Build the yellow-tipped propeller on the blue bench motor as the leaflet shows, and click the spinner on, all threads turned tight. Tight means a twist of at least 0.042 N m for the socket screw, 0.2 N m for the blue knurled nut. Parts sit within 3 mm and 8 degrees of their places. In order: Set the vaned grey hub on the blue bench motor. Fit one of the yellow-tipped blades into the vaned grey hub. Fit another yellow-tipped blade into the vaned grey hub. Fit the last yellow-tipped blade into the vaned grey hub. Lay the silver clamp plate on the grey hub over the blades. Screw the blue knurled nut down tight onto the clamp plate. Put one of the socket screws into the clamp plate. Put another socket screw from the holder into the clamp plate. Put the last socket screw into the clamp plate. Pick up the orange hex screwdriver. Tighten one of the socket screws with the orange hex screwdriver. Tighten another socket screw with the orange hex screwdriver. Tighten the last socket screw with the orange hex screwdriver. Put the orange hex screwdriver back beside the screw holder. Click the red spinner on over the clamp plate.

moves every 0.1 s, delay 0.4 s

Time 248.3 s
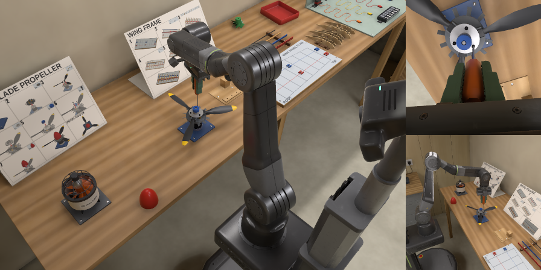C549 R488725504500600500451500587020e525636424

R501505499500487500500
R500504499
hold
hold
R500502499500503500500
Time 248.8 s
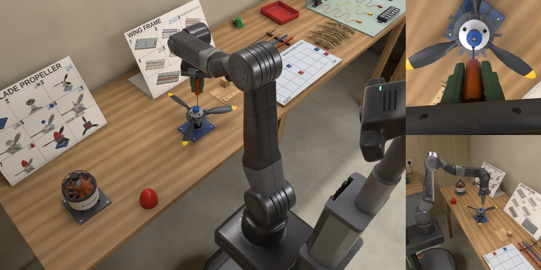C549 R489726503500600500400500509020e525636423

R500502499500513500500
R500502499500525500500
R500502499499531500500
R500502499499530500500
R500502499500519500500
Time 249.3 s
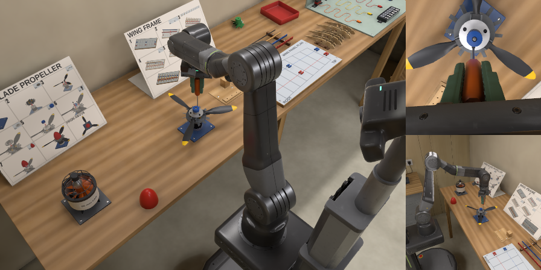C549 R489726503500600501400500510020e525636424

R500502499500508500500
hold
hold
R500502499500512500500
R500502499500523500500
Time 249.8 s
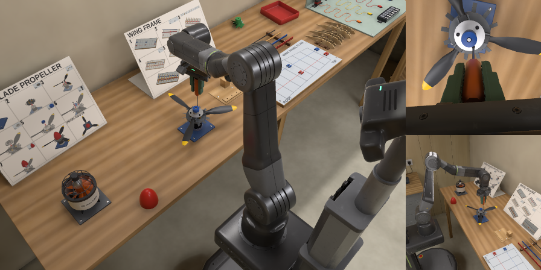C549 R488726503500600501414500551020e525636424

R500502499500528500500
R500502499500528500500
R500502499500528501500
R500499499500490500500
hold
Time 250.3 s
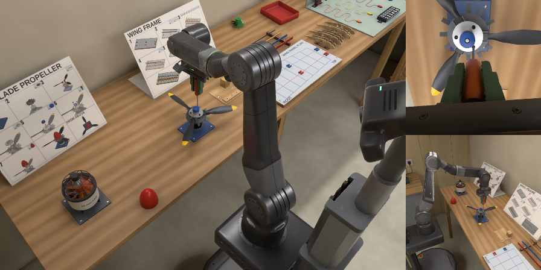C549 R488726503500600501423500564020e525636424

hold
hold
hold
R501501500500510501500
R501502500499518501500
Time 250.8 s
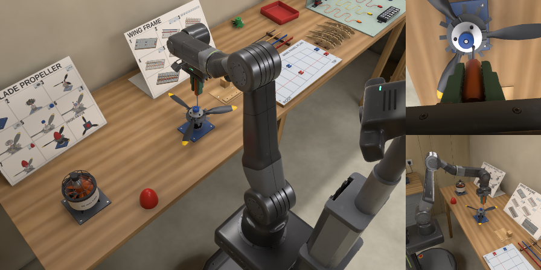C549 R488726503500600501430500572020e525636424

R501502499500513500500
R500502499500505500500
hold
hold
R500492499
R500482499
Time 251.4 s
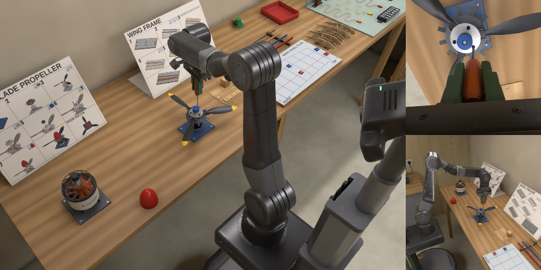C549 R488726504500600500443500582020e525636424

R501472500500499500500
R503464502501497501500
R507480508501489500500
R510501520500478500500
R516510533500466500500
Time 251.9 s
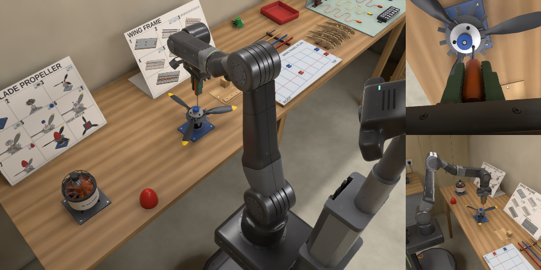C549 R488726504500600499444501583020e525637424

R522513541500457500500
R525514545500451499500
R525514547501449500500
R525514547501448500500
R525513547501448500500
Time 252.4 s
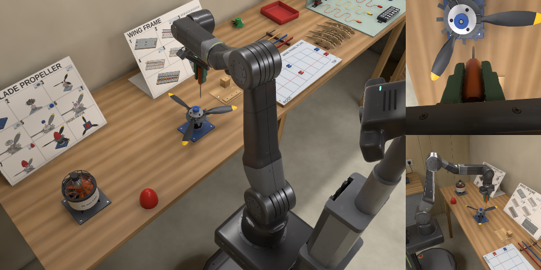C549 R492717510499600500426499567020e525637428

R525513546501448500500
R525513546501449500500
R524513545501450500500
R522513543501453500500
R518510534501461500500
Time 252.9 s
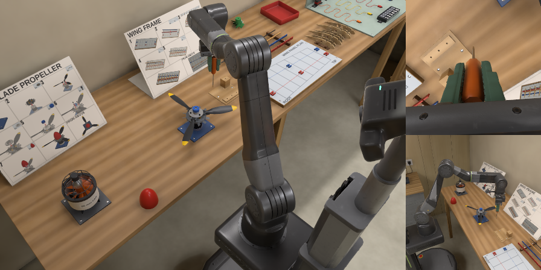C549 R506726538499600499404499473020e524647449

R514507524501472500500
R507506512501484500500
R503508504501493500500
hold
R500501498
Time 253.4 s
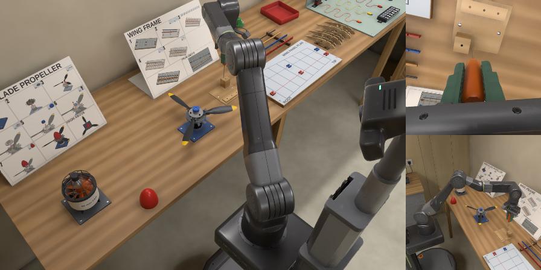C549 R518733561499600499458499409020e525663470

hold
hold
hold
hold
hold
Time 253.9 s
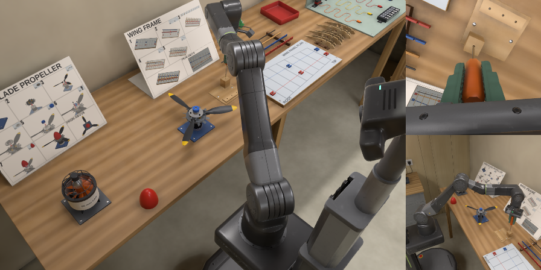C549 R520736565499600500472500404020e526666473

R499498498
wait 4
R500501499
R500504499500500499500
R500505499
R499505499
R500504498
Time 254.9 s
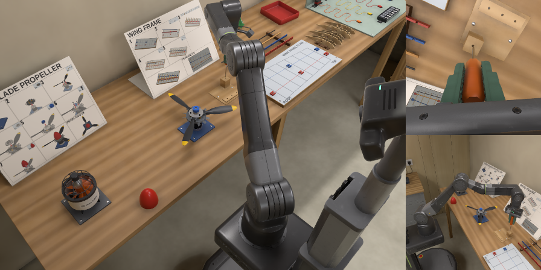C549 R519736565499600500472500404020e526666473

R500504498
R500504499
R500505499
R500505499
R500505498
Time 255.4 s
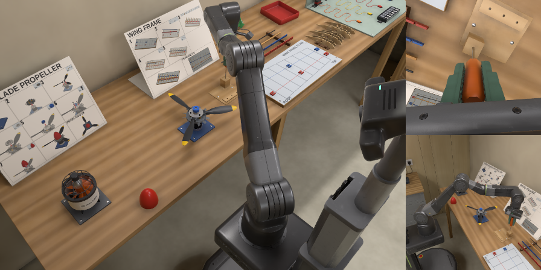C549 R519739565500600500472500404020e525667473

R500505498
R500504498
R500504499
R500504499
R500505499
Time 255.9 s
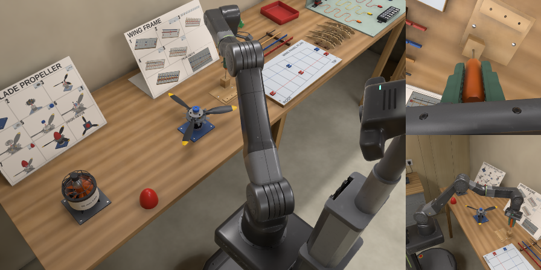C549 R519742565500600500472500404020e525667474

R500505498
R500505498
R500504498
R500504499
R500504499
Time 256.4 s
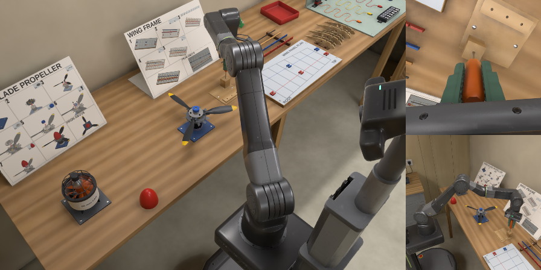C549 R519746565500600500472500404020e525668474

R500505499
R500505498
R500499499
hold
hold
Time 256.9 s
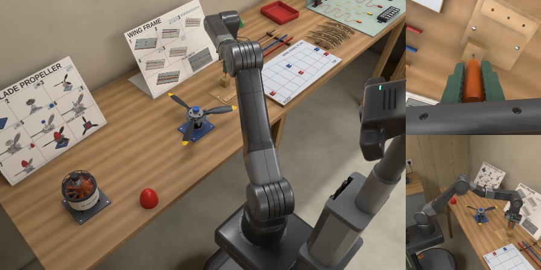C549 R519748565500600500472500404020e525668475

hold
hold
hold
R500499498500500500520
hold
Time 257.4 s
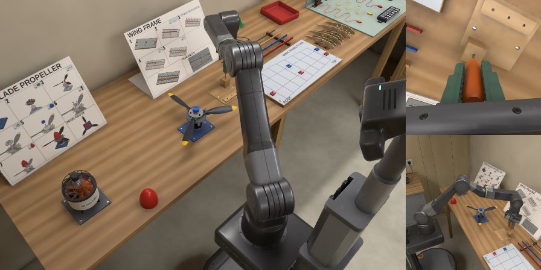C549 R519748565500600500472500404020e525668475

hold
hold
hold
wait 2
R500489499
R500477499
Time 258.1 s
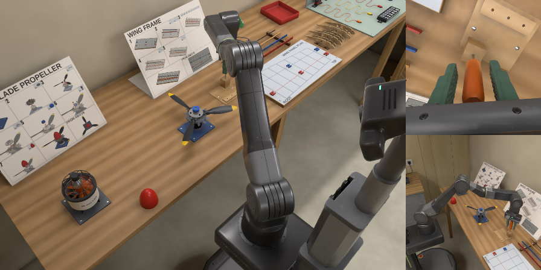C549 R519748565500600500472500404040e525668475

R500461499
R500452498
R499456495
R497468490500499500540
R490484478500498500540
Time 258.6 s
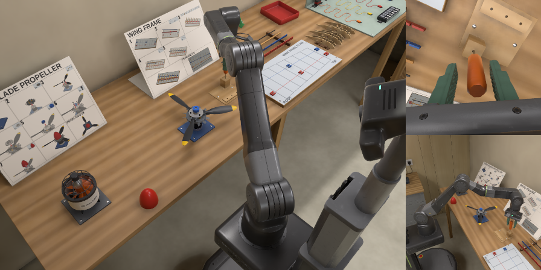C549 R519742565500600500472500404040e525667474

R484497463500498500540
R478504450500498500540
R476507442500497500529
R474508440500497500500
R474508440499497500500
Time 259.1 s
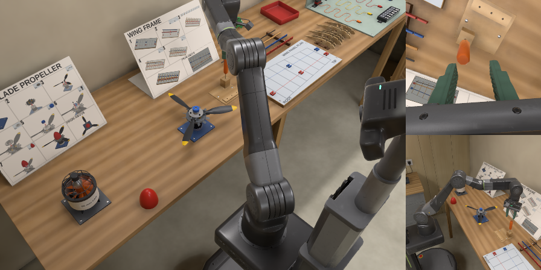C549 R516726559500600500474500404046e525661468

R474508440499497500500
R475508440500497500500
R475508440500497500500
R474508440499496500500
R474508440499496501500
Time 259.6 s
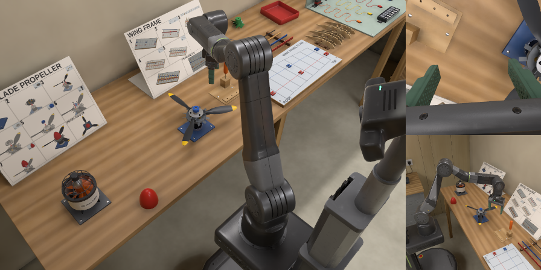C549 R505729532500600500478500402086e524645445

R475508440500497501500
R475508441500497500500
R474508441499497500500
R474508441499497500500
R475508441499497501500
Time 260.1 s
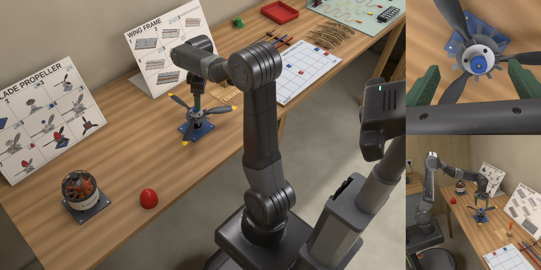C549 R490735497500600500485500401086e525636423

R475508441500497501500
R474509441499497500500
R474509441499497500500
R474508441499496501500
R474508441499496501500
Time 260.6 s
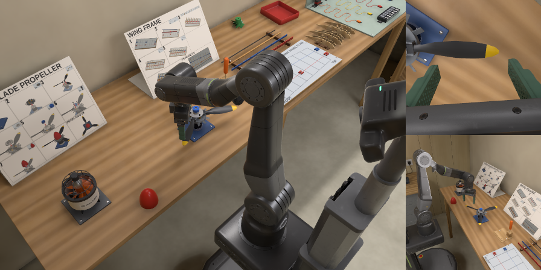C549 R476740465500600500491500400086e529632408

R473509441499497500500
R474509442499497500500
R476508446499497501500
R481505458499498501500
R487503473
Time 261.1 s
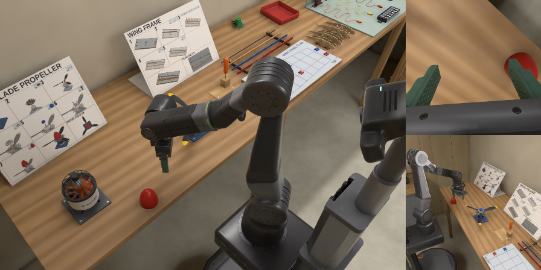C549 R463744433500600500497500400086e530632400

R493502487
hold
hold
R500499501500499500500
hold
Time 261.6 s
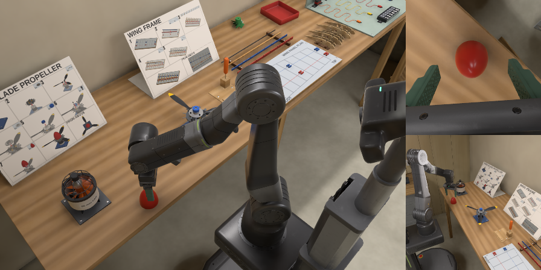C549 R454748412500600500500500400086e525632395

R500500501
R496505503
R492512505
R489522506
R489530505
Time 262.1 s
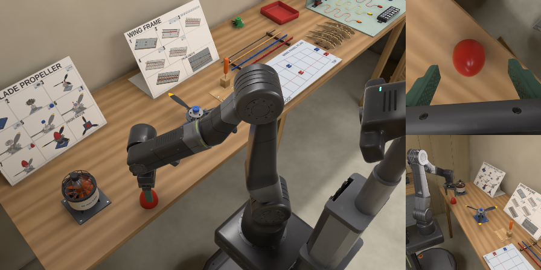C549 R453748411500600500501500400086e524632395

R493535503
R499535501
R501528501
R501520501
R501510500
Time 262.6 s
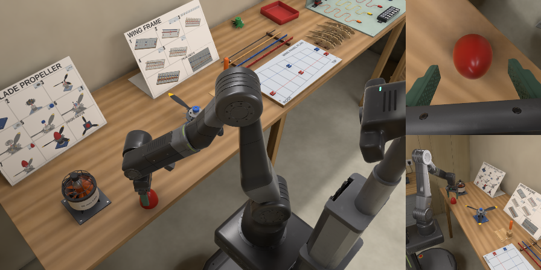C549 R448759413500600500501500400086e514635396

hold
hold
hold
hold
R501500501
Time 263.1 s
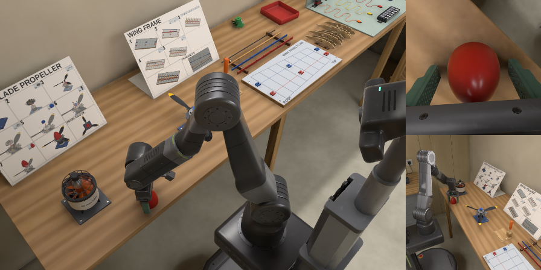C549 R448770413500600500501500400086e503639396

R502500502
hold
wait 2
R501500500500500500460
R501500500500500500460
R501500500500500500460
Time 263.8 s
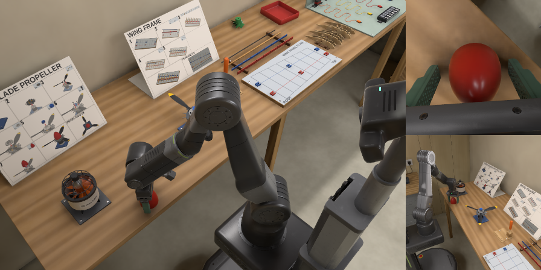C549 R448770413500600500501500400086e503639396

hold
R501499500500500500460
R501499501500500500490
R501499501500500500490
R501500500500500500490
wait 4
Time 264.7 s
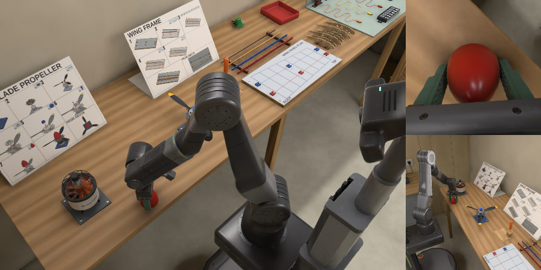C549 R448770413500600500501500400063e503639396

hold
R501493501
R502486503
R506481511
R511478522
R517474536
R522471546
R524470550
R524471551
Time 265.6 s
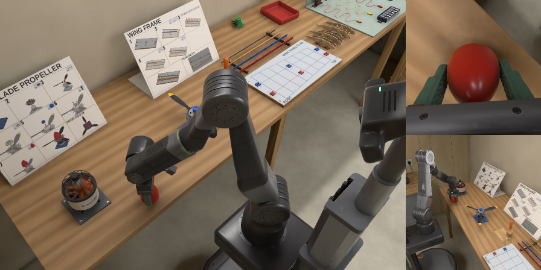C549 R450764417500600500501500400063e507637397

R525473552
R526476553
R526480555
R526483556
R526486557
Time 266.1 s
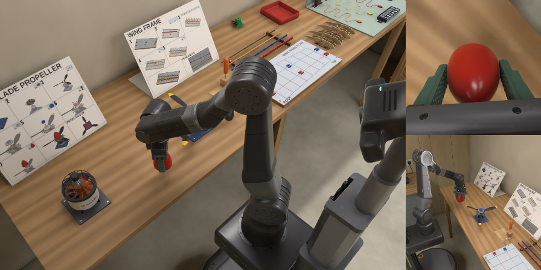C549 R461749441500600499501499400063e521633403

R526489557
R527490557
R527492556
R524495551
R520500543
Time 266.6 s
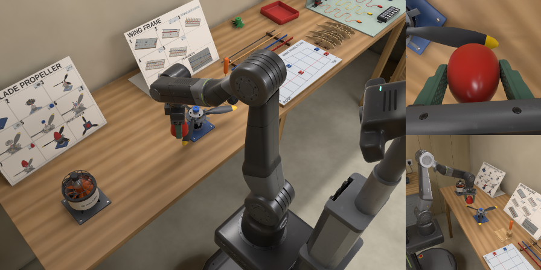C549 R474740471500600499501499400063e525633410

R513504527
R506505512501500500500
R502503503
hold
R500500499
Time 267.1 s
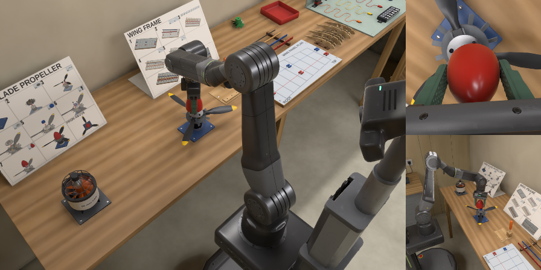C549 R487738497500600499501499400063e523636423

hold
hold
hold
R500499498
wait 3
R500507499
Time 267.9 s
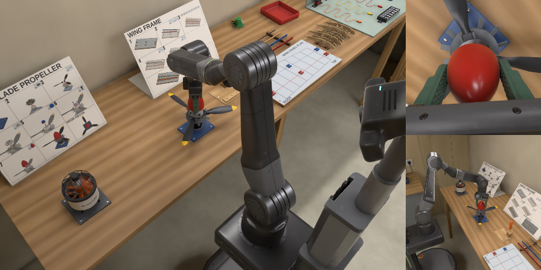C549 R487739499500600500501500400063e522637425

R500514498
R500517498
R501516499
R501513499
R500509499
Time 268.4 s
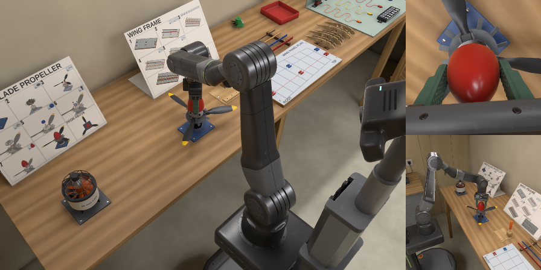C549 R487741499500600500501500400063e522637425

R500507499
R500508499
hold
hold
R500511499
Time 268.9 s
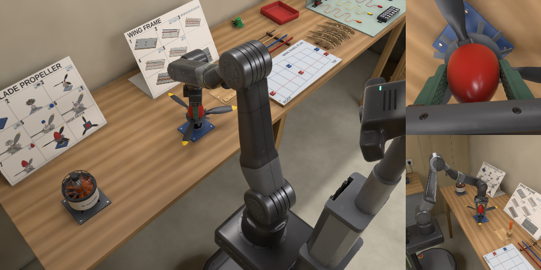C549 R487748499500600500501500400063e520639428

R500512499
R500513499
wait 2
R500506499
R500500499
R500499499
